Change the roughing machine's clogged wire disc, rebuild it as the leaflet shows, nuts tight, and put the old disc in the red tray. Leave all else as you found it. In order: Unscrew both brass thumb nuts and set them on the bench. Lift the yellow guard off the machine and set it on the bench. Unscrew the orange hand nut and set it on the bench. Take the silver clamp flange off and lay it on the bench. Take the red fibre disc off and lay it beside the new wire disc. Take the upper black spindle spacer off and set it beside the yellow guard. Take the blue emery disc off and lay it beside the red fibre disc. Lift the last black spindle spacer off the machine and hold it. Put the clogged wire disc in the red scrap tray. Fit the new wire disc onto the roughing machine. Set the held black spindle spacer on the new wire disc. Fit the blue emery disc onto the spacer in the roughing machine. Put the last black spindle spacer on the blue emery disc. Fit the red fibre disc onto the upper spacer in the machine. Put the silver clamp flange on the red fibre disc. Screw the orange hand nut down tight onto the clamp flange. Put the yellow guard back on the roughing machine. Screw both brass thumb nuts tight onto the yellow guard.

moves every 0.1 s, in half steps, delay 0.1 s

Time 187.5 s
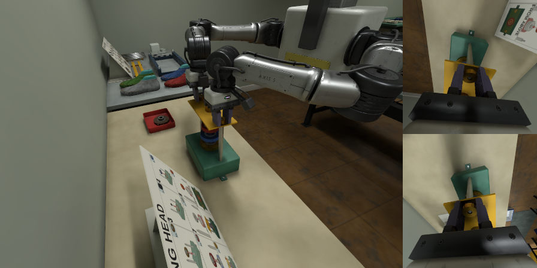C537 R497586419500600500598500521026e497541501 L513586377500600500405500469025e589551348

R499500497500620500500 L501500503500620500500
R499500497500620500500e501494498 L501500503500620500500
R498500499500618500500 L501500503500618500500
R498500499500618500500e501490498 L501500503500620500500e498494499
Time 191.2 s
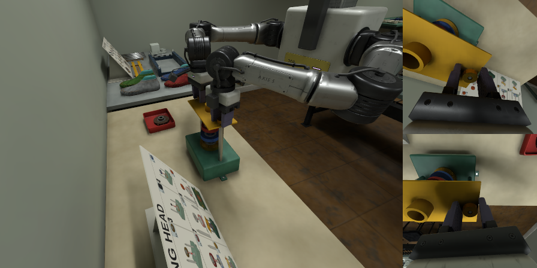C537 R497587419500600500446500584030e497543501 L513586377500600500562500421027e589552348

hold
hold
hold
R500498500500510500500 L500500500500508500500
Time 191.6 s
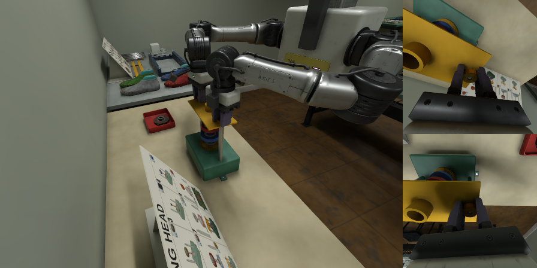C537 R497587419500600500446500584026e497543501 L513586377500600500562500421026e589552348

R500498500500550500500 L500500500500550500500
R500500500499594502500e500494500 L500500500500594500500
R501500498499614502500 L500500500500614500500
R501500498500618500500 L500500500500618500500e501492498
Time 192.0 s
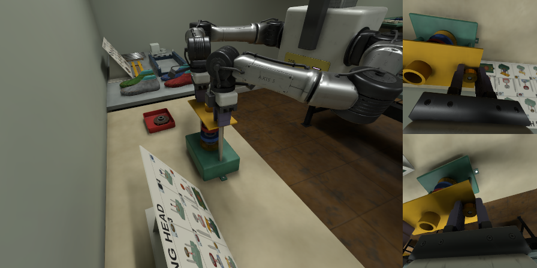C537 R497587419500600500491500600026e497543501 L513586377500600500519500402026e589552348

R501500498500620500500e501492498 L500500500500620500500
R501500498500620500500 L500500500500620500500
R501500498500618500500 L499500502500620500500
R501500498500620500500e501492498 L499500502500620500500
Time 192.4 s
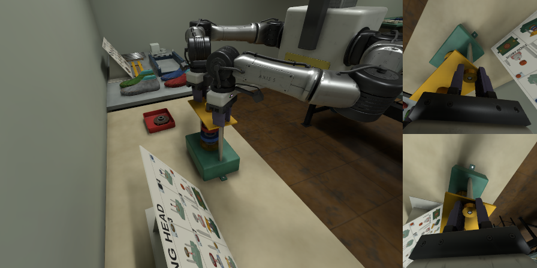C537 R497587419500600500572500569026e497542501 L513587377500600500435500424026e589551348

R501500498500620500500 L499500502500618500500
R499500497500618500500 L499500502500618500500
R499500497500618500500e501494503 L502500501500620500500e499492497
R499500497500620500500 L502500501500620500500
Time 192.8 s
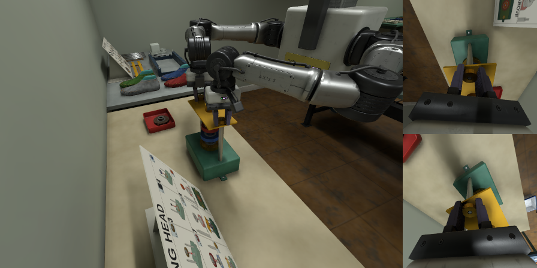C537 R497587419500600501599500488026e497541501 L513587377500600500400500502026e589551348

R499500497499620502500 L502500501500618500500
R499500497499618502500e501492498 L502500501500618500500
R498500499499618502500 L502500501500620500500
R498500499500620500500 L502500501500620500500e497494501
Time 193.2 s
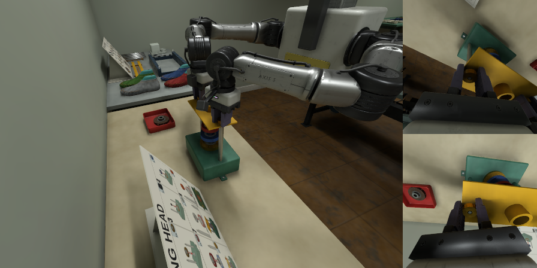C537 R497587419500600500543500410026e497539501 L513587377500600500448500586026e589550348

R498500499500620500500 L502500501500620500500
R501500498500614500500e501492498 L500500500500612500500
R501500498499574502500 L500500500500574500500
hold
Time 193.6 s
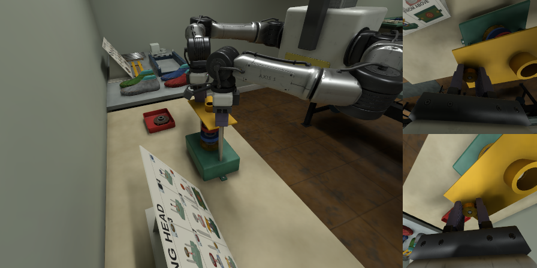C537 R497587419500600500471500404026e498538501 L513587377500600500519500598026e589549348

R501500498500506500500 L499500502500506500500
hold
hold
R498500499500500500520 L500500500500500500519
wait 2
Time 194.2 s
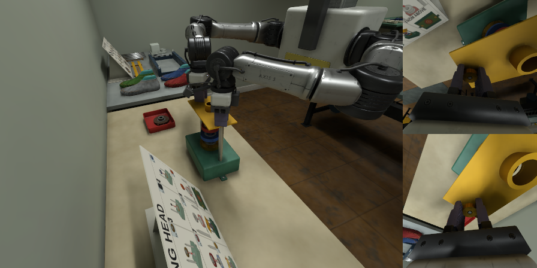C537 R497587419500600500469500405025e498538501 L513587377500600500522500598026e589549348

hold
hold
hold
R502500501
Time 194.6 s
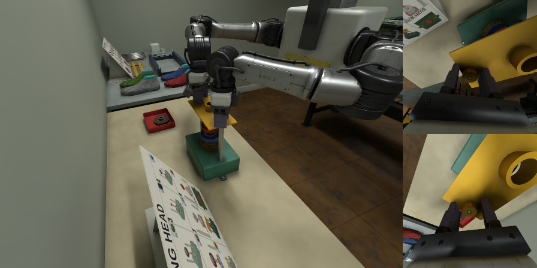C537 R497587419500600500469500405045e498538501 L513587377500600500522500598045e589549348

hold
R500496500 L500496500
R501474503 L500476500
R502452508500500500535 L505452499500500500535
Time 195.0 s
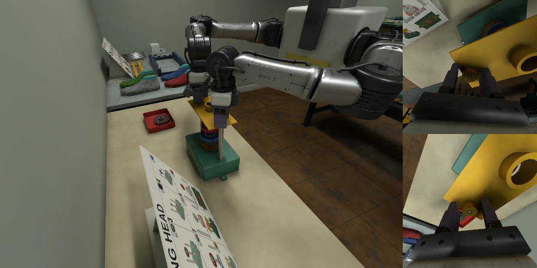C537 R497585419500600500469500405045e498537501 L513585377500600500522500598045e589548348

R505444526 L531444495
R509448550 L562450491
R518456574e497472573 L592462488e569480448
R520464590 L611466488
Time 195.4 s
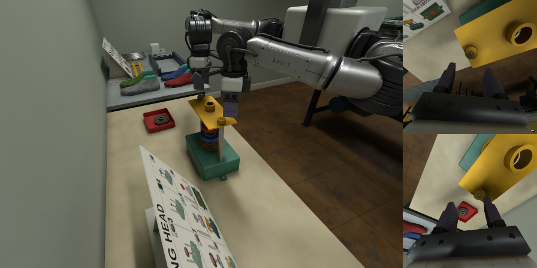C537 R499573429499600500469500405062e497531511 L525574376500600500522500598064e598543341

R518472593 L617472485
R518480590 L613476484
R518486579 L594482487
R514492562501500498500 L568488492
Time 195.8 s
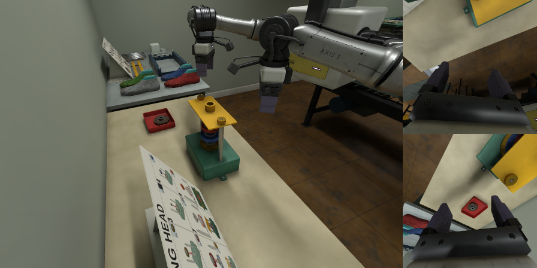C537 R503568448499600500469500405080e498529530 L549569373500600500522500598080e616542331

R507496535 L535494496
hold
hold
R498500499
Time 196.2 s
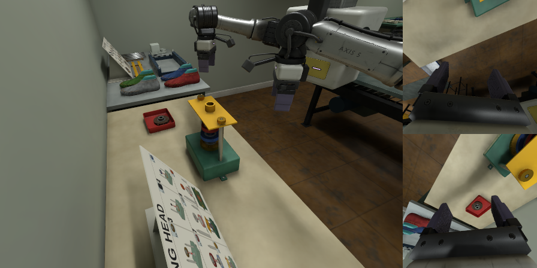C537 R504568453500600500469500405080e499530534 L553568372500600500522500598080e620542330

hold
hold
hold
hold
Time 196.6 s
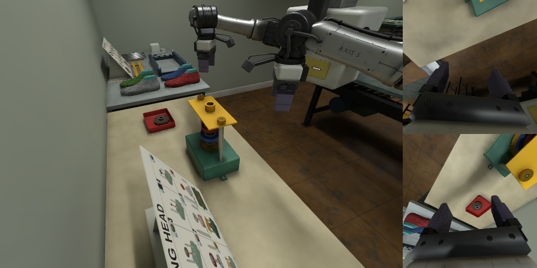C537 R504568453500600500469500405080e499530534 L553568372500600500522500598080e620542330

hold
hold
hold
hold
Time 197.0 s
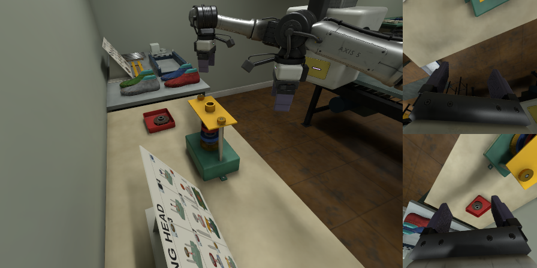C537 R504568453500600500469500405080e499530534 L553568372500600500522500598080e620542330

hold
hold
hold
hold
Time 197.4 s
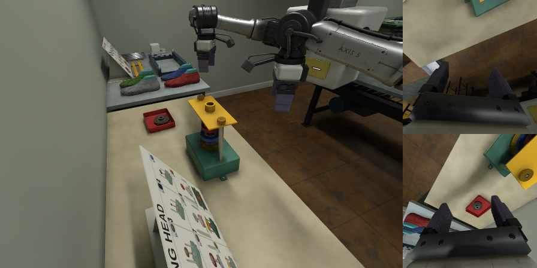C537 R504568453500600500469500405080e499530534 L553568372500600500522500598080e620542330

done
